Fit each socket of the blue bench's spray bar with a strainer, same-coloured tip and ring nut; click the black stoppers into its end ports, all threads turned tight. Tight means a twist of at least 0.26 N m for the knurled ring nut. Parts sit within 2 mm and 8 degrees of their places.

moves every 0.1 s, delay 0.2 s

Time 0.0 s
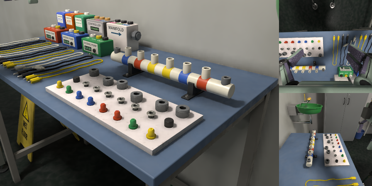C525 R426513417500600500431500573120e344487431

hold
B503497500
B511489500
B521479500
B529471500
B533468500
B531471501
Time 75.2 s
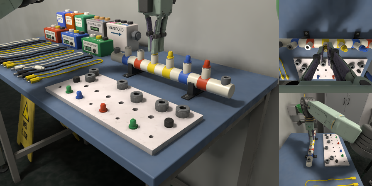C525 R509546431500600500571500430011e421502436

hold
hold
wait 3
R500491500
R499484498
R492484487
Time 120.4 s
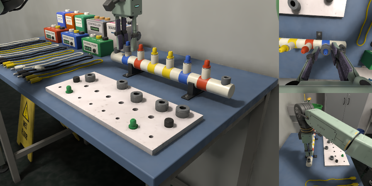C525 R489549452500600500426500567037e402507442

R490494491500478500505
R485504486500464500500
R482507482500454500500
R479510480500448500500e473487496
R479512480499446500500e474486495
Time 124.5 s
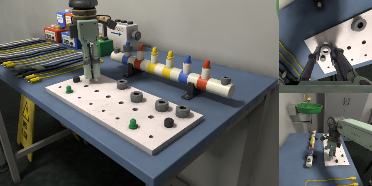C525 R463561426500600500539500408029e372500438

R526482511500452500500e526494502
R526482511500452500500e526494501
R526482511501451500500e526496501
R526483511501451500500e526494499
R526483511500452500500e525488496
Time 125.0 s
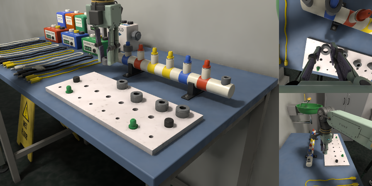C525 R477551432500600500595500470029e387498439

R526483512500452499500e526494498
R527483511501452499500e526496497
R526485511501452500500e527491494
R525486511501452500500
R523487510501452499500
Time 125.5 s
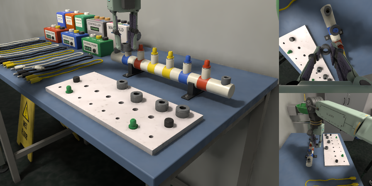C525 R489543437500600500589500545029e399496438

R519492509500460499500
R515497507500471500500
R508508504500485500500
R503517500
R499515500
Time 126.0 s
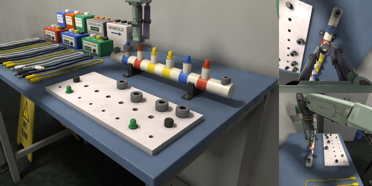C525 R499539441500600500541500591029e410490434

hold
R500500500500500500500
hold
R500501500
R500505500
R500509500
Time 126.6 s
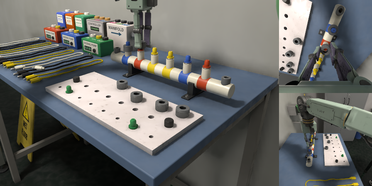C525 R500544441500600500540500592029e410492434

R500509500
R500506500
hold
hold
hold
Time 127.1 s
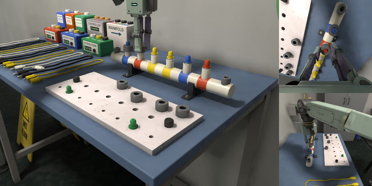C525 R499547441500600500540500592029e410493435

R500502500
R500504500500503500500
R500504500500522500500
R501501500500542500500
R501501500500554500500
R501501500500556500500
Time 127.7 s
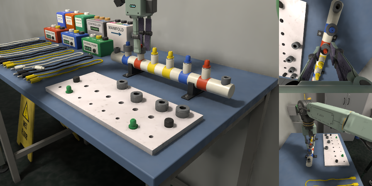C525 R499548441500600500565500576029e410495436

R501501500500557500500
R501501500500557500500
R501501499500558500500
R501501499500557500500
R501501499500558500500e502514504
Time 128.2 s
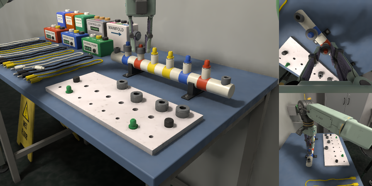C525 R499548441500600500599500489029e410501438

R501501499500557500500
R501501499500556500500
R501501499499557500500
R501501499499557500500
R501501499500557500500e501503501
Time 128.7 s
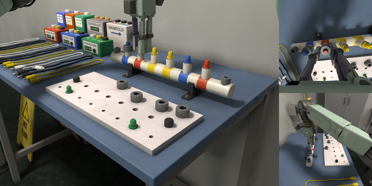C525 R499548442500600500553500415029e411505440

R501501499500557500500e500496499
R501501499500558500500
R501501499500557500500
R501501498500556500500
R501501498500557500500e500496499
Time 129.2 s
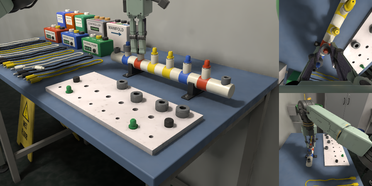C525 R499548442500600500448500414029e411507440

R501501498500558500500
R501501498500557500500
R501501498500557500500
R501501498500557500500e500496499
R500501499500558500500
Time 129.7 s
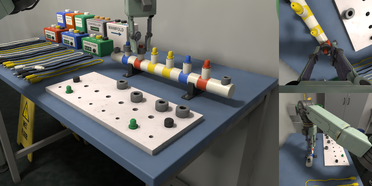C525 R499548442500600500401500486029e411508440

R500501499500557500500
R500501499500558500500
R500501499500558500500
R500501499500553500510
R500501499500535500507
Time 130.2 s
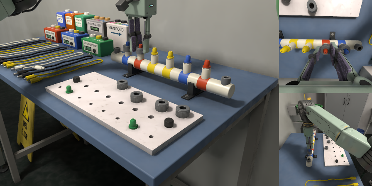C525 R499548442500600500443500582029e412509440

R500501500
hold
hold
R500500500
R500500500500497500500
R500500500500478500500
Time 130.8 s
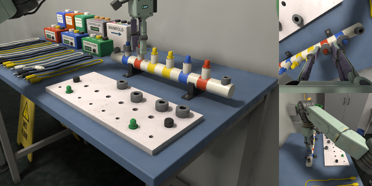C525 R499549442500600500471500596036e412511441

R500500500500457500500
R500500500500445500500
R500500500500443500500e498487497
R500500500500443500500
R500499500500442500500
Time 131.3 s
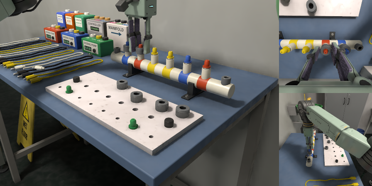C525 R499549441500600500416500555036e411507440

R500500500500442500500
R500500500500443500500
R500500500500443500500
R500500500500443500500
R500500500500443499500
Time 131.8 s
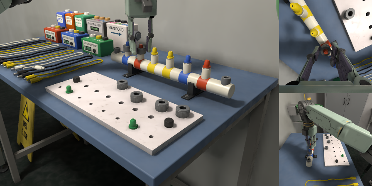C525 R500549441500600500410500457036e411502438

R500500500500443499500
R499500500500442500500
R500500500500444500500
R500500500500443500500e500500500
R500500500500443500500
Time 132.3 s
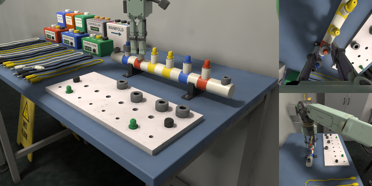C525 R499549441500600500487500401036e410496437

R500501500500442500500e500504502
R500499500500442500500e500504502
R500500500500444500500
R500500500500442500500e500498499
R500500500500442500500e500500500
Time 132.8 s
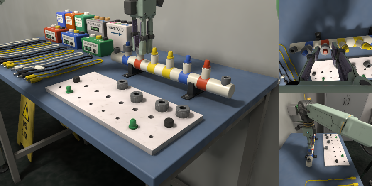C525 R499549442500600500577500436036e410497437

R500500500500442500500
R500500500500444500500e500503501
R500499500500444500500
R500500500500442500500e500498499
R500500500500443500500e500501501
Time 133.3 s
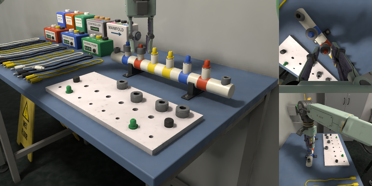C525 R499549441500600500595500532036e410497437

R500500499500444500500e500503501
R500501500500447500500
R500500500500466500500
R500499500500485500500
hold
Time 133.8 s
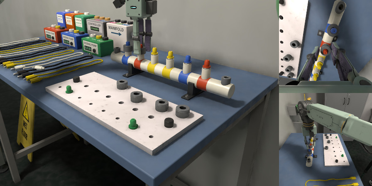C525 R499549441500600500535500594036e409496436

R500501501500500500488
hold
R500500500
hold
hold
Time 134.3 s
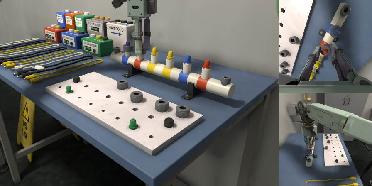C525 R499549442500600500532500595030e409496436

hold
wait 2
R500500500500523500500
R500500500500545500500
R500500500500556500500
R500500500500557500500
